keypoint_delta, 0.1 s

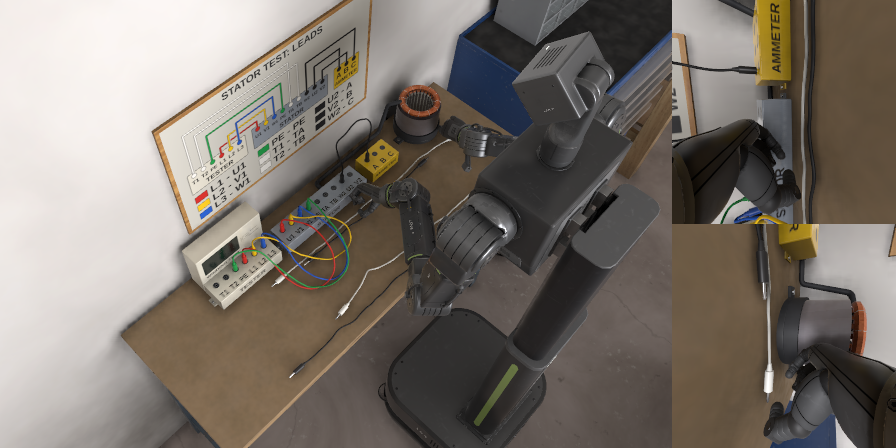R 363 1506 1249, 39 72 58, -85 3 53, 22, tips 13 16 91, 14 63 92, 5 37 62, -8 34 56, -18 33 50. L 60 1510 987, -64 72 -27, 39 0 -92, 8, tips 15 -24 90, 15 -54 92, 5 -37 62, -8 -34 56, -18 -33 50. Base. Camera 2383, 0 85 53, 100 -1 0

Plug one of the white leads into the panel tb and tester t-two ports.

R505504497475503519481501504t500504500i500496499m500500499r500500500l500500500 L502501497498499500496499509t500500500i499499500m500500500r500500500l500500500 B500500500
